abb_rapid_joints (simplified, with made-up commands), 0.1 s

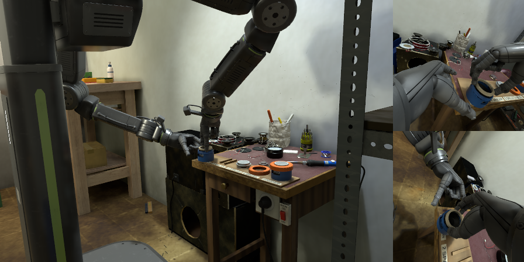R joints 77 28 -135 107 2 -27 86, 374 -35 612, -3 3 -100, 54 84 1, 39, tips 13 14 104, 20 66 106, 5 65 105, -8 35 47, -18 35 43. L joints -6 25 -41 87 -53 6 140, 383 16 586, 8 -89 -44, -100 -9 0, 61, tips 12 11 103, 13 -89 104, 5 -36 62, -9 -34 55, -18 -33 50. Torso joints 621. Base. Camera -233 -819 858, 58 79 -19, 80 -60 -4
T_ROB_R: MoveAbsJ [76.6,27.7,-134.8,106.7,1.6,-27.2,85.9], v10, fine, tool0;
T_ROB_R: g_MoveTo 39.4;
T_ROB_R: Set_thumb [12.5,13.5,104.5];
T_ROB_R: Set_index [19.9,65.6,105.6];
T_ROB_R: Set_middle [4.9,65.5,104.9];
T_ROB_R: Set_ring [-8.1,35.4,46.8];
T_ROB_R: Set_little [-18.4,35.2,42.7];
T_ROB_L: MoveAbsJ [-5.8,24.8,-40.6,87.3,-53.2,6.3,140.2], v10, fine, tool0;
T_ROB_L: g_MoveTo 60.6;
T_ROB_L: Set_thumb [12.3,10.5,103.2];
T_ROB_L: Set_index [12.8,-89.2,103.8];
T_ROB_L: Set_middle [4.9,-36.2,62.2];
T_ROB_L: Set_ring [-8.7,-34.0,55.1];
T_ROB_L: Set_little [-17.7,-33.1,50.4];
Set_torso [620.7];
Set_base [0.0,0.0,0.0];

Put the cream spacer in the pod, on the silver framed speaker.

T_ROB_R: MoveAbsJ [76.6,27.7,-134.8,106.7,1.8,-27.2,85.8], v10, fine, tool0;
T_ROB_R: g_MoveTo 39.2;
T_ROB_R: Set_thumb [12.5,12.5,104.5];
T_ROB_R: Set_index [19.9,66.6,105.5];
T_ROB_R: Set_middle [4.9,66.5,104.9];
T_ROB_R: Set_ring [-8.1,34.4,46.8];
T_ROB_R: Set_little [-18.1,35.3,42.6];
T_ROB_L: g_MoveTo 60.3;
T_ROB_L: Set_thumb [12.3,10.0,103.0];
T_ROB_L: Set_index [12.4,-88.9,103.4];
T_ROB_L: Set_middle [4.9,-36.2,62.0];
T_ROB_L: Set_little [-17.9,-33.1,49.9];
Set_base [0.1,0.0,0.0];
